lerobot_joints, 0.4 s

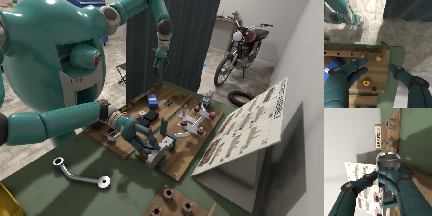R joints 69 41 -85 112 160 86 103, 567 -81 925, 98 2 -17, -17 -1 -99, 0, tips 0 -7 144, 12 6 146, -12 6 146. L joints 58 114 -58 138 97 -68 -46, 279 378 942, 1 1 -100, -1 100 1, 46, tips 0 32 145, 12 -31 146, -12 -31 146. Torso joints 472. Base. Camera 762 -406 1346, -41 71 -57, 83 55 9
{"right_j1.pos": 69.3, "right_j2.pos": 41.1, "right_j3.pos": -85.0, "right_j4.pos": 111.6, "right_j5.pos": 160.0, "right_j6.pos": 85.5, "right_j7.pos": 102.9, "right_grip.pos": 0, "right_thumb_x.pos": 0.0, "right_thumb_y.pos": -7.2, "right_thumb_z.pos": 143.7, "right_index_x.pos": 11.5, "right_index_y.pos": 6.1, "right_index_z.pos": 145.7, "right_middle_x.pos": -11.5, "right_middle_y.pos": 5.6, "right_middle_z.pos": 145.9, "left_j1.pos": 58.1, "left_j2.pos": 113.7, "left_j3.pos": -58.4, "left_j4.pos": 137.9, "left_j5.pos": 96.9, "left_j6.pos": -67.6, "left_j7.pos": -46.5, "left_grip.pos": 36, "left_thumb_x.pos": 0.0, "left_thumb_y.pos": 32.0, "left_thumb_z.pos": 145.1, "left_index_x.pos": 11.5, "left_index_y.pos": -31.2, "left_index_z.pos": 146.3, "left_middle_x.pos": -11.5, "left_middle_y.pos": -30.6, "left_middle_z.pos": 146.3, "t1.pos": 471.9, "forward.pos": 0.0, "left.pos": 0.0, "turn_left.pos": 0.0}

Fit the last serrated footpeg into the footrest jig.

{"right_j1.pos": 67.2, "right_j2.pos": 40.4, "right_j3.pos": -82.3, "right_j4.pos": 111.4, "right_j5.pos": 158.8, "right_j6.pos": 84.9, "right_j7.pos": 100.5, "right_grip.pos": 0, "right_thumb_x.pos": 0.0, "right_thumb_y.pos": 22.9, "right_thumb_z.pos": 123.6, "right_index_x.pos": 11.5, "right_index_y.pos": -20.3, "right_index_z.pos": 129.2, "right_middle_x.pos": -11.5, "right_middle_y.pos": -25.2, "right_middle_z.pos": 126.0, "left_j1.pos": 58.1, "left_j2.pos": 113.7, "left_j3.pos": -58.3, "left_j4.pos": 137.9, "left_j5.pos": 97.0, "left_j6.pos": -67.6, "left_j7.pos": -46.5, "left_grip.pos": 36, "left_thumb_x.pos": 0.0, "left_thumb_y.pos": 32.1, "left_thumb_z.pos": 145.0, "left_index_x.pos": 11.5, "left_index_y.pos": -31.2, "left_index_z.pos": 146.2, "left_middle_x.pos": -11.5, "left_middle_y.pos": -30.6, "left_middle_z.pos": 146.3, "t1.pos": 471.6, "forward.pos": 0.0, "left.pos": -0.1, "turn_left.pos": 0.0}
